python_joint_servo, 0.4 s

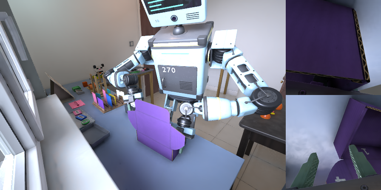R joints 70 45 -65 126 55 -81 53, 416 -131 131, 25 28 -93, -35 92 18, 56. L joints 73 38 -89 113 23 -76 76, 462 146 23, 51 0 -86, 12 99 7, 15. Torso joints 456. Base. Camera 944 280 552, -76 -51 -41, -53 85 -7
right.servo_j([1.215, 0.791, -1.136, 2.206, 0.959, -1.415, 0.926])
right.gripper.move(0.056)
left.servo_j([1.271, 0.670, -1.557, 1.980, 0.396, -1.331, 1.319])
left.gripper.move(0.015)
torso.move(0.456)
base.move(0.000, 0.000, 0.000)

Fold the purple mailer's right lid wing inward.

right.servo_j([1.163, 1.006, -1.070, 2.178, 1.114, -1.079, 0.463])
left.servo_j([1.250, 0.664, -1.571, 1.958, 0.341, -1.310, 1.340])
